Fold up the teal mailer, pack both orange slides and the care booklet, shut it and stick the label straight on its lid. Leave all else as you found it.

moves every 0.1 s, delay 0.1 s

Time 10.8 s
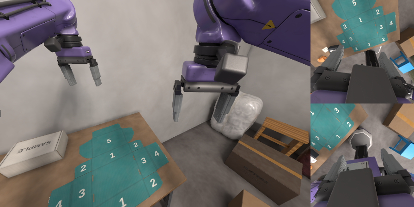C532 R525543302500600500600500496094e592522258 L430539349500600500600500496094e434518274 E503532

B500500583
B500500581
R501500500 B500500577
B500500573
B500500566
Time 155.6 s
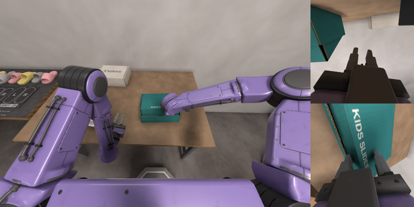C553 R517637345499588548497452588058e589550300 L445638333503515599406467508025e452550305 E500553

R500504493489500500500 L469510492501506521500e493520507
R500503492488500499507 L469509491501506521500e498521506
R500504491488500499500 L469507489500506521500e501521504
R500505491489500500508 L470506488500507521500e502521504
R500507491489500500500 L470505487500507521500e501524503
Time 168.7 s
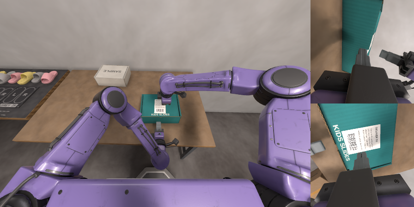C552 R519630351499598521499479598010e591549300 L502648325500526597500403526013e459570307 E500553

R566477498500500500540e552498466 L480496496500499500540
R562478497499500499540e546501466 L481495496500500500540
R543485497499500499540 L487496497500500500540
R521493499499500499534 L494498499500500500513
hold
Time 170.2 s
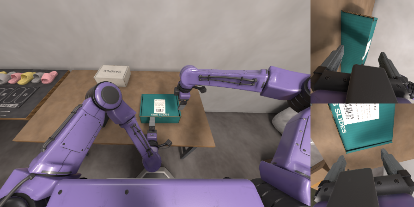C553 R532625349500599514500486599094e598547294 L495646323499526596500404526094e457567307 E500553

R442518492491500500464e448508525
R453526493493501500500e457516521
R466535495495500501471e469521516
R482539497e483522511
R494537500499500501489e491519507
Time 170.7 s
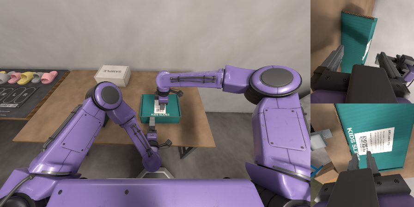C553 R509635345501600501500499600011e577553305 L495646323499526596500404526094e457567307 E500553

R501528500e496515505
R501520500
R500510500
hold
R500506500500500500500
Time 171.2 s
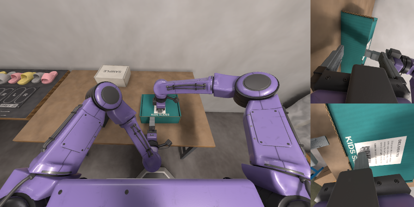C552 R507647345500600500500500600000e574559308 L495646324499526596500403526094e457567308 E500553

hold
hold
R500489500
R502473501
R511460503e515480491
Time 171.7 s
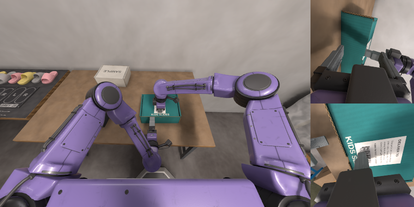C553 R507645345500600500500500600000e575556307 L495646323499526596500404526094e457567307 E500553

R524459503e524483489
R540466506
R551474509500500500515
R557480511
R558481511500500500540e539498480
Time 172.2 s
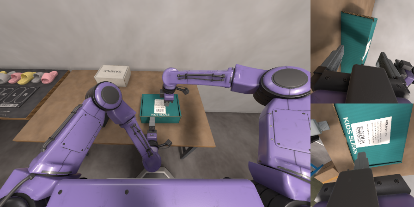C553 R522629348499600501500499600015e590550300 L495646323499526596500404526094e457567307 E500553

R558481509499500499540e538501479
R555482509499500499540
R538488506500500499539
hold
R503499501
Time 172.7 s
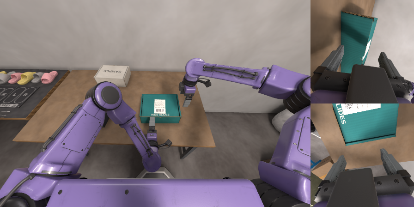C553 R544622351499600501500499600094e602550293 L495646323499526596500404526094e456567307 E500553

hold
hold
hold
hold
hold
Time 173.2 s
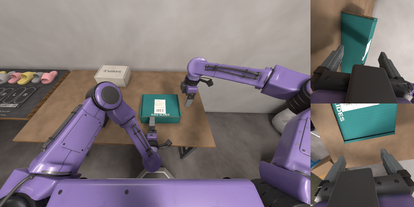C553 R544622352500600501500499600094e602550293 L495646323499526596500404526094e457567307 E500553

hold
hold
hold
hold
hold
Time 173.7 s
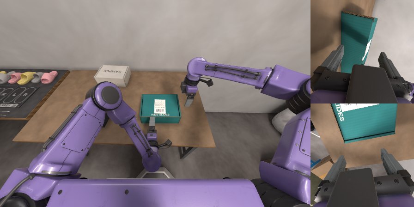C553 R544622352500600501500499600094e602550293 L495646323499526596500404526094e457567307 E500553

hold
hold
hold
hold
hold
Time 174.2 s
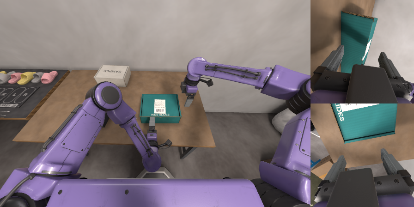C553 R544622352500600501500499600094e602550293 L495646323499526596500404526094e457567307 E500553

done
